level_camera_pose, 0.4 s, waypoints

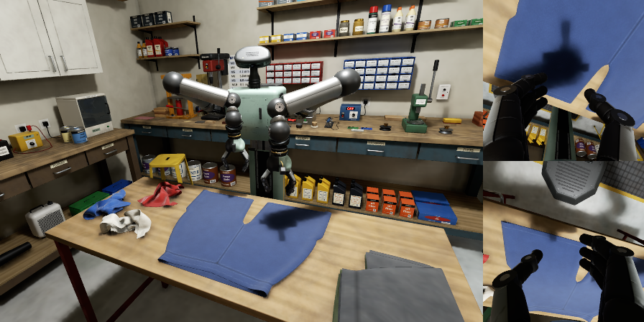R -50 474 1105, 0 100 0, 100 0 -6, 60, tips 0 -44 145, 23 34 147, 0 34 147, -23 34 147. L 120 473 868, 0 100 1, -100 0 6, 60, tips 0 44 145, 23 -34 147, 0 -34 147, -23 -34 147. Base. Camera 1463, -2 37 93, 100 5 0
R488618526500600500600500494060t500500500i500500500m500500500r500500500 L530618467500600501400500506060t500500500i500500500m500500500r500500500 B500500500

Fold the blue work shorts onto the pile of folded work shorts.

R494619529501600500600499508039t500517498i500490499m500490499r500490499 L528619459500600500400500493038t500483497i500510498m500510498r500510498
